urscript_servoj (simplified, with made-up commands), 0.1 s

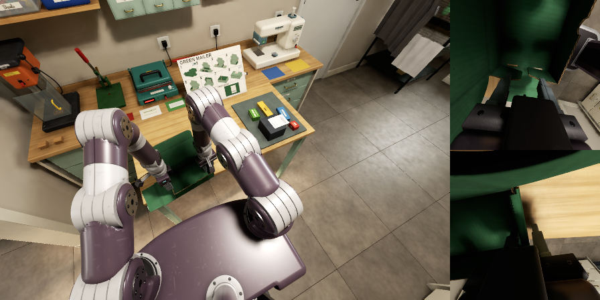R joints -10 71 -6 108 -14 8 14, 429 -134 28, -1 -4 -100, 16 -99 3, 30. L joints -17 64 -9 116 -1 9 -66, 413 80 74, 0 0 -100, -99 -11 0, 57. Torso joints 787. Base. Camera 4 -30 869, 48 -23 -84, -43 -90 0
right: servoj([-0.1694, 1.2386, -0.0970, 1.8802, -0.2417, 0.1390, 0.2524])
right: rq_move(174)
left: servoj([-0.3006, 1.1255, -0.1569, 2.0197, -0.0130, 0.1550, -1.1502])
left: rq_move(102)
set_torso([0.787])
set_base([0.000, 0.000, 0.0000])

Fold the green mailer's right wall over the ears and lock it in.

right: servoj([-0.1549, 1.2333, -0.1160, 1.8917, -0.0269, 0.1487, 0.0248])
left: servoj([-0.2997, 1.1421, -0.1539, 2.0086, -0.0114, 0.1542, -1.1524])
left: rq_move(100)
set_base([0.000, 0.000, -0.0002])
